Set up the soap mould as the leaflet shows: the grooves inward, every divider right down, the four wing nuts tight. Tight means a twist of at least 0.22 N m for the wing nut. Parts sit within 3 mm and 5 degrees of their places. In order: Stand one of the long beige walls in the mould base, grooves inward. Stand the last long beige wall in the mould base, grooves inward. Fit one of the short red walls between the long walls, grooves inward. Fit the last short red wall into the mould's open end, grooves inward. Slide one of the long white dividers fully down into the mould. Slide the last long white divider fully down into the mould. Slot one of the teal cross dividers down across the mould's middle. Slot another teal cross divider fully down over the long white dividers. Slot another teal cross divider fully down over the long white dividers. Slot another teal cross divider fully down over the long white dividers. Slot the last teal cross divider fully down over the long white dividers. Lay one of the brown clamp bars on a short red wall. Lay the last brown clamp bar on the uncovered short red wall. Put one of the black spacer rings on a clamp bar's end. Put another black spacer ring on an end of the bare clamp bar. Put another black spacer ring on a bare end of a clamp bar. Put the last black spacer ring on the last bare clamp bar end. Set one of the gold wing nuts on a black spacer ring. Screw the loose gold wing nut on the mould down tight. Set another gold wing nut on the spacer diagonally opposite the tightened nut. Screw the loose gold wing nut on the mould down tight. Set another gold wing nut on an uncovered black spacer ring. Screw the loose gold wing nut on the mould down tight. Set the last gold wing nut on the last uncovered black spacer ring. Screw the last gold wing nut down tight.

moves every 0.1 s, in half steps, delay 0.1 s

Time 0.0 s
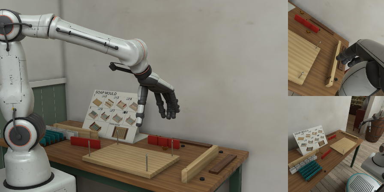C509 R506570548500600500565500576136t521485675i530648677m506649678r482650673l460647646e389483514

hold
R500504500
R500516500e500516500
R498530499e498534499
R497544501e500542500
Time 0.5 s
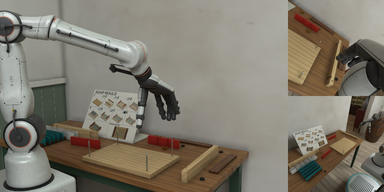C509 R506573548500600500565500576136t521485675i530648677m506649678r482650673l460647646e389484515

R500552500e503540499
R500548500e503540499
R500538500e500540500
R500536500e498540499
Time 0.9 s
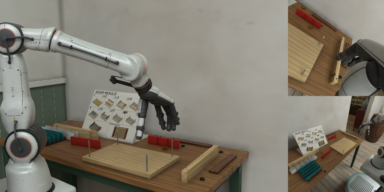C509 R506584548500600500565500576136t521484675i530648677m506649678r482650673l460647646e389493515

R498540499e500540500
R498538499e498540499
R500536500e498540499
R500534500e498542499
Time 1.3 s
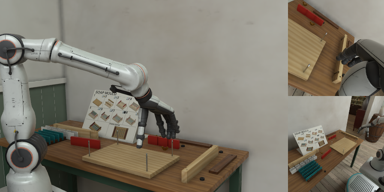C509 R506592548500600500565500576136t521484675i530648677m506649678r482650673l460647646e389502515

R499524502e496538500
hold
hold
hold
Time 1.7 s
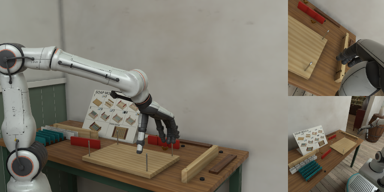C509 R506596548500600500565500576136t521485675i530648677m506649678r482650673l460647646e389510514

hold
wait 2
Ri501500500r500497501
Ri502500500m501500500r500465500l501486506
Ri503500500m502500500r501423476l505444506
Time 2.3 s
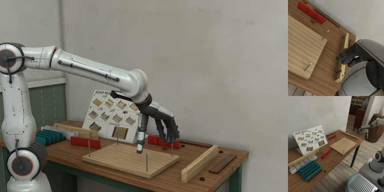C509 R506596548500600500565500576136t521485675i530648677m506649678r482647673l460647646e389509515

Rm503500500r503418439l510413476
Rr504449424l508429440
Rr502485449l504467438
Ri501500500r501499480l501497464
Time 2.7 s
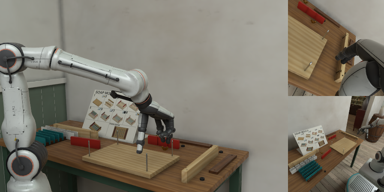C509 R506596548500600500565500576136t521484675i533648677m509649678r486557598l469553598e389509514

Rl501501492
R504500498500502500500t500503501i500494501m500497500r500500498l501501495
R519500496500508500500t500509501i500488501m500491500
R539500492500518500500t500511501i500486500m500488500
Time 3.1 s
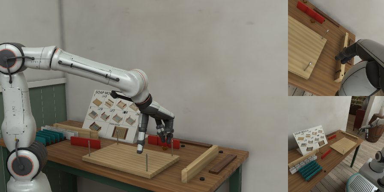C509 R507596548500600500566500575136t521486676i533644678m509647678r486557594l470555586e389509514

R560500489500526500500t500511500i500489500m500488500
R572498487500532500500t500511500i500489500m500488500
R581498486501536498500t500513500i500487500m500488500
R584498485499538497500t500513500i500488500m500488500
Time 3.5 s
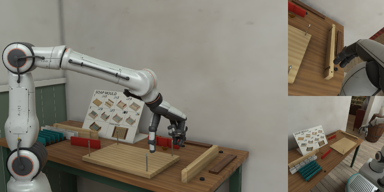C509 R521596546498600500580501560107t522501677i533627678m509631678r486557594l470555585e397509515

R578498486499536497500t500512500i500488500m500488500
R570498488499532494500t500511500i500488500m500488500
R551498490499524494500t500511500i500488500m500488500
R535498494499516497500t500510500i500488500m500488500
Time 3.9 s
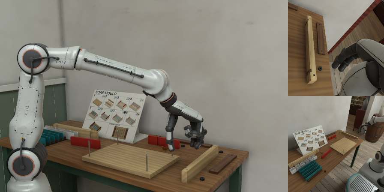C509 R538596543499600501593501536072t522518677i533609678m509614678r486557594l470555585e410510516

R518498498499508497500t500510500i500489500m500488500
Rt500509500i500495500m500488500
Rt500510500i500496500m500495500
Rt500499500i500499500
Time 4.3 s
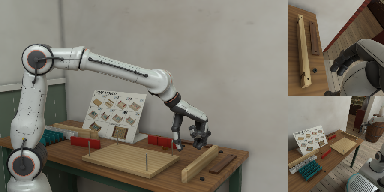C509 R541596542499600501594501533050t522529677i533600678m509600678r486557594l470555585e411511516

Rt500507499i500494499m500496499r500500498l500501498
Rt500502500i500499500m500498500r500500501l501500500
R497498498t500505499i500498499m500498499r500501500
Rt501511498i499496499m500495498r500501497l501500498
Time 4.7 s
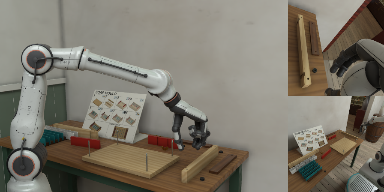C509 R541596542500600500594500533041t522534676i533596678m509598678r486557593l470555584e411511516

Rt500501500i500501500m500499500r500500501l500500501
Rt500505499i500499500m500497500r500500498l500500498
Rt499494501i501504501m500504501r500500502l500500502
Rm500503501
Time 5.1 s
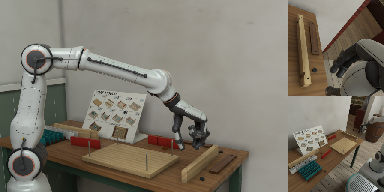C509 R541596542500600500594500533035t522539675i533595677m509595677r486557592l470555583e411510516

B501503501
B504512503
Rt500500501 B508524505
B511536507
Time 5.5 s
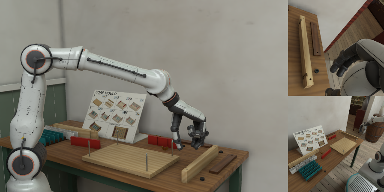C509 R539596546499600501594500534042t521535676i534598678m509598678r486557594l470556585e409511518

B514546509
B516553511
B517557513
B518561513
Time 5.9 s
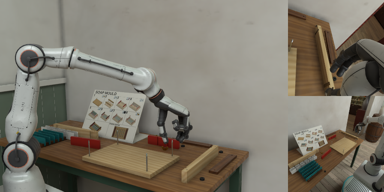C509 R525596569500600501593500537041t521535677i534598678m509598678r486557594l470556585e398510535

B518560513
B518559513
B517554512
R498498499 B515547510
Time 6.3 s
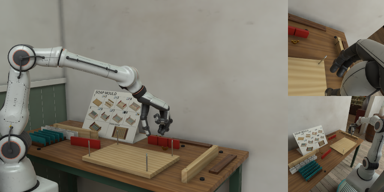C509 R508596597500600500592500540041t521535677i534598678m509598678r486557594l470556585e382511559

B511537508
B508527506
B505515503
hold
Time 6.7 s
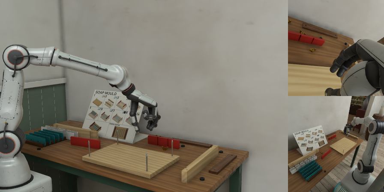C509 R497596613500600500591500542041t521535677i534598678m509598678r486557594l470556585e371510574

hold
hold
hold
hold
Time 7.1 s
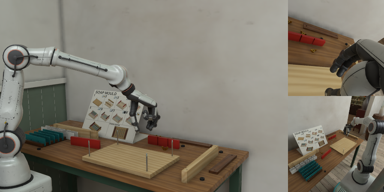C509 R497596613500600500591500542041t521535677i534598678m509598678r486557594l470556585e370510575

R516504494500508500500
R535510487500516500500
R555518481500524500500
R567520477500530500500
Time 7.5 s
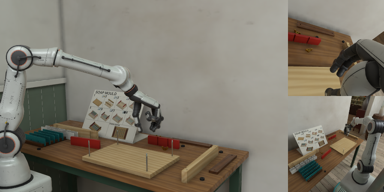C509 R502598611499600501594501535041t521535677i534598678m509598678r486557594l470556585e373511575

R574524474498532499500
R577524473499534497500
R579524473499536497500
R579524473498536496500
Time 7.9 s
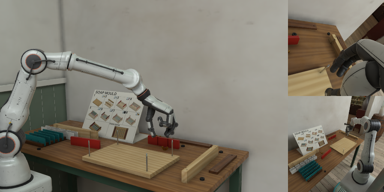C509 R519603606498600501599501510041t521535677i534598678m509598678r486557594l470556585e387515578

R579524473498536496500
R579524473498536496500
R579524473498536496500
R579524473498536496500
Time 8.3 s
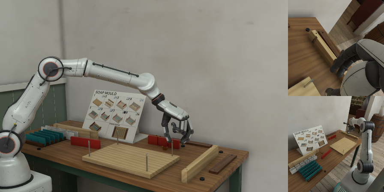C509 R539610599499600501598501479041t521535677i534598678m509598678r486557594l470556585e406526581

R581524471497536498500
R579524473497534498500
R570522476498530496500
R559518479498526496500
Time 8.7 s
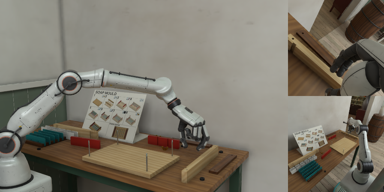C509 R555614594499600501590501457041t521535677i534598678m509598678r486557594l470556585e420538584

R538520486499518497500
R518524495498510499500
R504516498
hold
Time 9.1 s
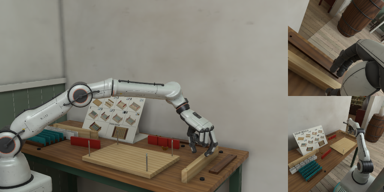C509 R562620592499600500585501447041t521535677i534598678m509598678r486557594l470556585e430552585

hold
hold
R501510498
R503520495
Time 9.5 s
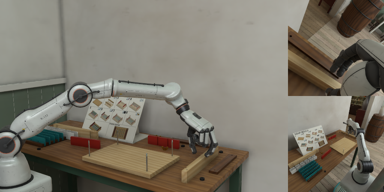C509 R562620592500600500585500447041t521535677i534598678m509598678r486557594l470556585e430552586

R500528496500502500500
R498526499
R497526501
R498520499
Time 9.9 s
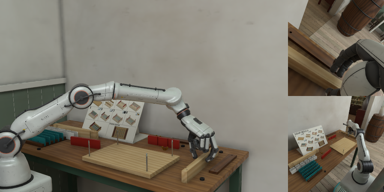C509 R563626591499600500584500446041t521535677i534598678m509598678r486557594l470556585e431554586

R498510499
hold
hold
Rt500504500i500498500m500497500
Rt500506500i500495500m500495500
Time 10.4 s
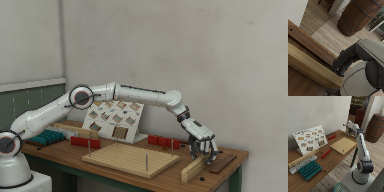C509 R563629591500600500584500446041t521535677i534598678m509598678r486557594l470556585e431554586

Rt500506500m500495500
Rt500506500i500495500m500495500
Rt500505500i500495500m500495500
Rt500505500i500495500m500495500
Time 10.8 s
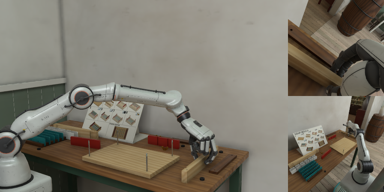C509 R563629591500600500584500446028t521543677i534592678m509592678r486557594l470556585e431554586

Rt500505500i500495500m500495500
Rt500500499i500495500m500495500
Rt500502499i500499500m500499500
Rt501515496i499494498m500495497r500500498l500500498
Rt503528491i498490496m500490495r500500496l501500496
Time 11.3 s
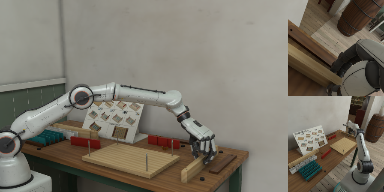C509 R563629591500600500584500446022t521544677i534587678m509587679r486557594l470556585e431554586

Rt504535487i497485494m499485493r500500496
R498494499r500500496l501501496
R498478499i497484495r500500496l501501496
R497460501r500500496
